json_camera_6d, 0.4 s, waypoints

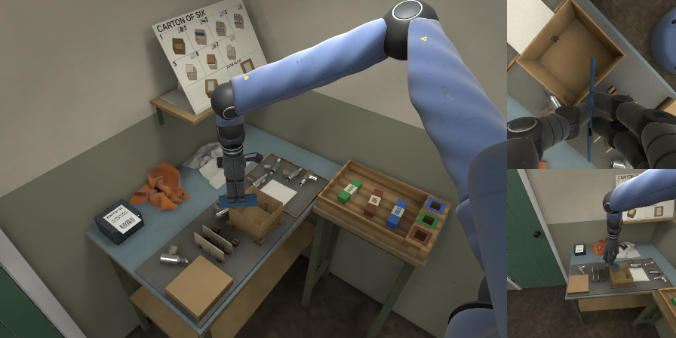R -52 82 1093, 4 75 66, 4 66 -75, 0, tips 0 -11 176, 15 9 178, -15 9 177. Base. Camera 988, 0 -75 -67
{"arm": {"position": [-0.052, 0.082, 1.093], "rotation": [0.998, -0.057, 0.004, 0.040, 0.659, -0.751], "gripper": 0.000, "thumb": [0.000, -0.011, 0.176], "index": [0.015, 0.009, 0.178], "middle": [-0.015, 0.009, 0.177]}, "base": [0.000, 0.000, 0.000]}

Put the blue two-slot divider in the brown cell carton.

{"arm": {"position": [-0.014, 0.062, 1.108], "rotation": [0.823, -0.431, 0.369, 0.561, 0.518, -0.646], "gripper": 0.000, "thumb": [0.000, 0.004, 0.168], "index": [0.015, -0.003, 0.173], "middle": [-0.015, -0.002, 0.173]}, "base": [0.000, 0.000, 0.000]}
